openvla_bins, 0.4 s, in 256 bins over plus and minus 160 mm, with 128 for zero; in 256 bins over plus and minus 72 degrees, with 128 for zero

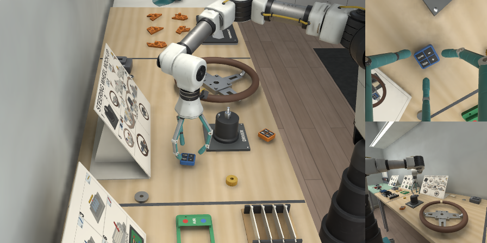R 16 91 1439, -2 82 58, 39 54 -75, 67, tips 0 -40 200, 35 20 199, -35 20 199. Base. Camera 957, 2 -82 -58

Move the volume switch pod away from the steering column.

128 142 138 128 128 128 99 128 128 128 128 128 128 128 128 128 128 128 128
